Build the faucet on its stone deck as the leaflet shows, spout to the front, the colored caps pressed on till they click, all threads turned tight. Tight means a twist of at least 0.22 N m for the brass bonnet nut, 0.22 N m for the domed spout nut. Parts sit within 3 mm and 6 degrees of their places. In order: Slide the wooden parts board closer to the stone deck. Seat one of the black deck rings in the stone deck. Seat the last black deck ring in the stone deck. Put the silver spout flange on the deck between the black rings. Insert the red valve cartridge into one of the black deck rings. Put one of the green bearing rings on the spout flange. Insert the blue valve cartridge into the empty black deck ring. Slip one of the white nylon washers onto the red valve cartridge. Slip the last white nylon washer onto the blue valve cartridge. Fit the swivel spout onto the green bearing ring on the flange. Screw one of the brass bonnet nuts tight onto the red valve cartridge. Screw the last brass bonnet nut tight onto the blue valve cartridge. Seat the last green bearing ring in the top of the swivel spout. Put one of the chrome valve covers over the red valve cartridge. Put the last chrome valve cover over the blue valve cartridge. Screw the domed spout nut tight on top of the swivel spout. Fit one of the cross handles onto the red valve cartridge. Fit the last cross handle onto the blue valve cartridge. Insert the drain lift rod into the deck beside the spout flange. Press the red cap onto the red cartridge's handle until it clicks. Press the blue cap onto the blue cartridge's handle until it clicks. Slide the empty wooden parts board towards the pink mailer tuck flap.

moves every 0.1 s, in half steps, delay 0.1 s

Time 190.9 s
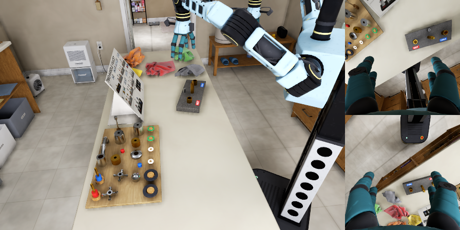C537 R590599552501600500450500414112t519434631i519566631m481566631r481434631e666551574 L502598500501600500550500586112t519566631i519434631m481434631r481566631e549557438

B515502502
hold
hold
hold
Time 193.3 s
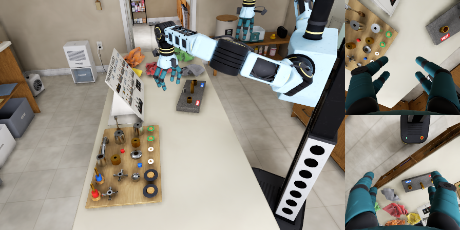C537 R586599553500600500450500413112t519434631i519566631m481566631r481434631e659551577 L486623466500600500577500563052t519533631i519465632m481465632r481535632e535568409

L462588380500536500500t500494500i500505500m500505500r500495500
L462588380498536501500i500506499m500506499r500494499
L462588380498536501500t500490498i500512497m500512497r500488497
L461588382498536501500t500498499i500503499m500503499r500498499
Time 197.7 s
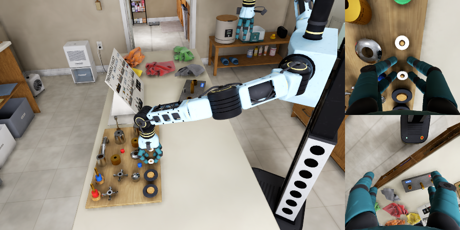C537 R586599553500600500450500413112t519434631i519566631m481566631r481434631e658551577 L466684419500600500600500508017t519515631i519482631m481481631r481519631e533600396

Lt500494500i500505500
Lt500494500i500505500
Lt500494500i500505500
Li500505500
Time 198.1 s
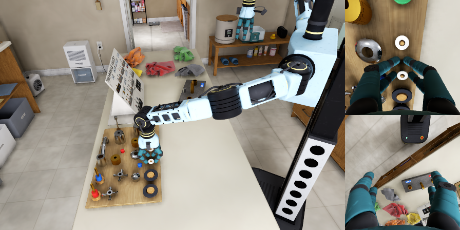C537 R586599553500600500450500413112t519434631i519566631m481566631r481434631e658551577 L466684419500600500600500508004t519508631i519488631m481480631r481520631e533600396

Li500505500m500501500
Li500505500
Lt500497498i500504498m500505498r500495498
L504498499t500496497i500505497m500507498r500493498
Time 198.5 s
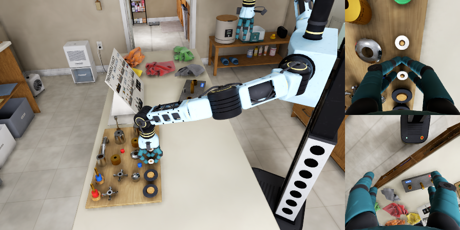C537 R586599553500600500450500413112t519434631i519566631m481566631r481434631e658551577 L466684419500600500600500508000t519505632i519492632m481480631r481520631e533600396

L510498502t500494497
L517498504t500495499
L526498507t500495499i500505498
L536498509
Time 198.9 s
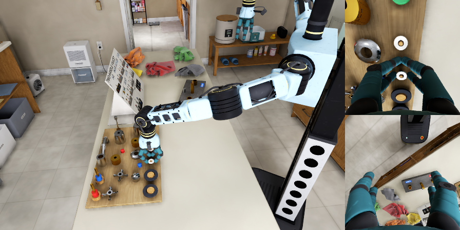C537 R586599553500600500450500413112t519434631i519566631m481566631r481434631e658551577 L466684419500600500600500508000t519504631i519491631m481479632r481516630e533599395

L547498513t500497498i500505498
L554496515
L558496516i500505498
L558496516
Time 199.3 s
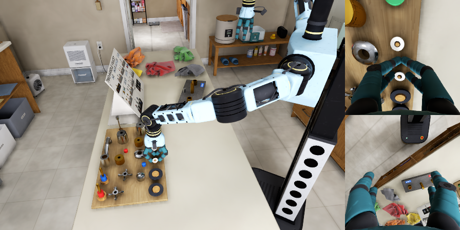C537 R586599553500600500450500413112t519434631i519566631m481566631r481434631e659551577 L472684421500600500600500508000t519504631i519491631m481477632r481514630e536598391

L558498516
L558498516
L558498516t500497499i500504498
L558498516
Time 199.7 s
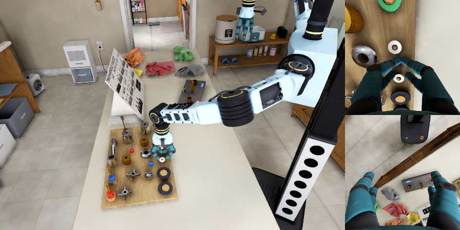C537 R586599553500600500450500413112t519434631i519566631m481566631r481434631e658551577 L480684423500600500600500507000t519504631i519491631m481477632r481514629e539597385

L557498515t500499499
L554498515
L553500516
L554500517t500501500i500502500m500502501r500499501
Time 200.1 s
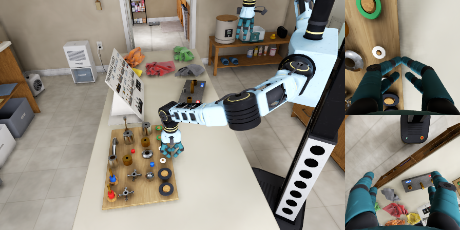C537 R586599553500600500450500413112t519434631i519566631m481566631r481434631e658551577 L488684425500600500600500508000t519504631i519491631m481486630r481514629e542597381

L554498517t500501500
L555498516m500502501r500498501
L554498515i500503500m500503501r500497501
L554498515m500504501r500497501
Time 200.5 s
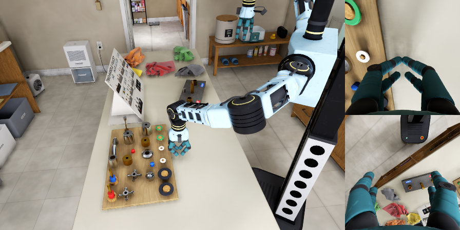C537 R586599553500600500450500413112t519434631i519566631m481566631r481434631e658551577 L497684428500600500600500508000t519506631i519492631m481488631r481512630e545597378

L553498516t500499500i500499500m500504500r500496500
L553498516i500499500m500505500r500495500
L553498516m500505500r500495500
L553500516t500498500i500501500r500495500
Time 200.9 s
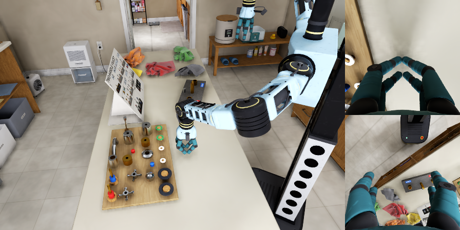C537 R586599553500600500450500413112t519434631i519566631m481566631r481434631e658551577 L504684430500600500600500508000t519506631i519491631m481492631r481509631e547598375

L553500516t500492496i500513494m500511494r500490495
L551500514t500484492i500524487m500522487r500479488
L544498512t500483491i500526485m500525485r500476485
L537498510t500491495i500516492m500514492r500486492
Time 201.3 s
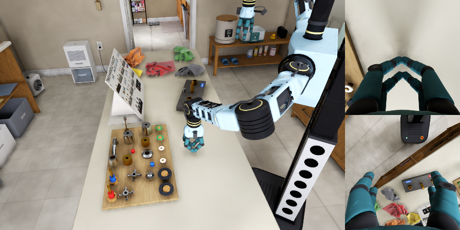C537 R586599553500600500450500413112t519434631i519566631m481566631r481434631e658551577 L512684433500600500600500508000t519504631i519493631m481495631r481506631e549598373

L525498508t500498499i500505498m500504498r500497498
Lt500499499i500504498m500502498r500499498
Lt500505500i500498499m500497499r500504499
Lt500514500i500488500m500487500r500512500
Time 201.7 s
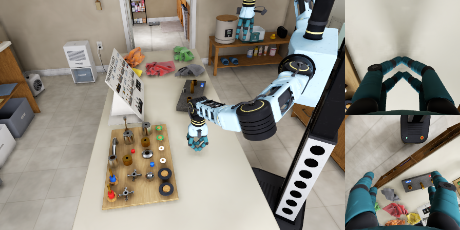C537 R586599553500600500450500413112t519434631i519566631m481566631r481434631e658551577 L517684434500600500600500508000t519505631i519492631m481494631r481507630e550599373

Lt500520500i500482500m500481501r500518501
Lm500483501
hold
Lr500504500
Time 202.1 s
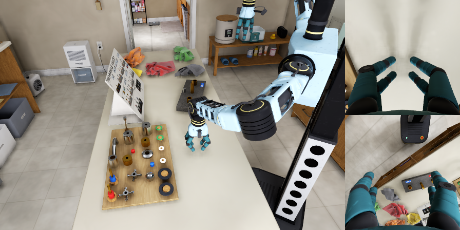C537 R586599553500600500450500413112t519434631i519566631m481566631r481434631e658551577 L517684435500600500600500508028t519523631i519479631m481479631r481522631e550599373

hold
L503496500
L503484500t500499500
L503466500i500501500m500501500r500499500
L503448500
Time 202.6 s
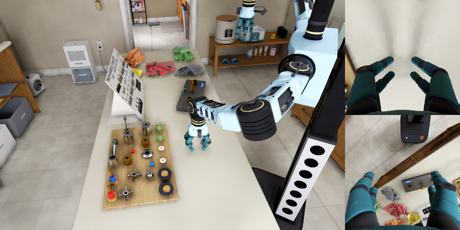C537 R586599553500600500450500413112t519434631i519566631m481566631r481434631e658551577 L517684435500600500600500508035t519526631i519474631m481475631r481525631e550599372

L502438499
L502444499
L503456500
L503472500
